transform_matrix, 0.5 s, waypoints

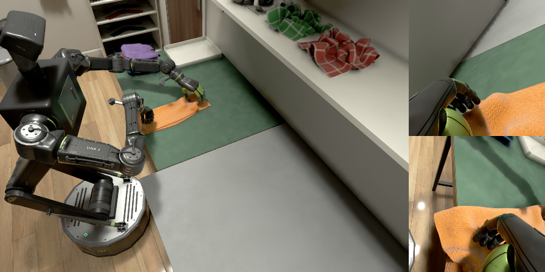R 324 103 828, -6 -21 -98, 26 94 -21, 50, tips 15 14 124, 21 78 126, 4 79 125, -13 80 121, -28 81 109. L 595 252 830, 26 -17 -95, -80 51 -31, 54, tips 15 -13 124, 21 -82 125, 4 -82 125, -13 -83 122, -27 -85 109. Base. Camera 541 -831 1803, 6 65 -76, 100 -10 0
right matrix: -0.963 0.264 -0.058 0.324 0.270 0.941 -0.206 0.103 0.001 -0.214 -0.977 0.828; gripper: 0.050; thumb: 0.015 0.014 0.124; index: 0.021 0.078 0.126; middle: 0.004 0.079 0.125; ring: -0.013 0.080 0.121; little: -0.028 0.081 0.109
left matrix: -0.538 -0.804 0.256 0.595 -0.843 0.510 -0.169 0.252 0.005 -0.306 -0.952 0.830; gripper: 0.054; thumb: 0.015 -0.013 0.124; index: 0.021 -0.082 0.125; middle: 0.004 -0.082 0.125; ring: -0.013 -0.083 0.122; little: -0.027 -0.085 0.109
base: 0.000 0.000 0.000

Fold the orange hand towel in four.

right matrix: -0.963 0.264 -0.058 0.324 0.270 0.941 -0.206 0.104 0.000 -0.214 -0.977 0.827; gripper: 0.052; index: 0.021 0.081 0.126; middle: 0.003 0.081 0.125; ring: -0.012 0.079 0.122
left matrix: -0.537 -0.804 0.255 0.594 -0.843 0.510 -0.170 0.253 0.007 -0.306 -0.952 0.829; gripper: 0.062; thumb: 0.016 -0.006 0.125; ring: -0.012 -0.083 0.122; little: -0.027 -0.084 0.110
